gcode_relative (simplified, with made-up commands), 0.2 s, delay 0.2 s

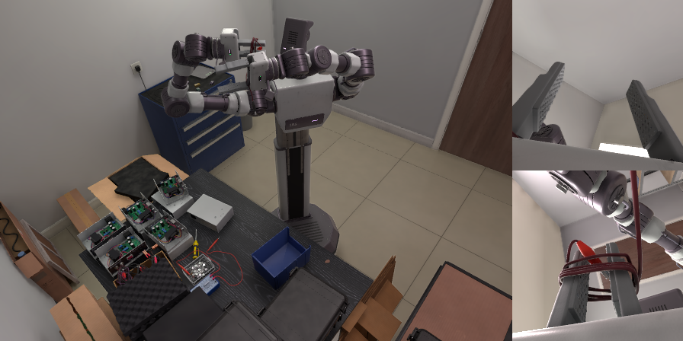R 333 -190 1668, 27 96 -5, -9 -3 -100, 21. L 469 -355 1656, 9 -100 -1, 37 3 93, 75. Camera 1339 -362 2102, -73 7 -68, 18 98 -9

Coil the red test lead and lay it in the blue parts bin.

T1 G91 G1 X7.6 Y-9.3 Z-21.9 A-4.7 B1.5 C-2.5 S21.4
T2 G91 G1 X-2.1 Y6.1 Z12.0 A1.1 B-9.6 C3.7 S74.6
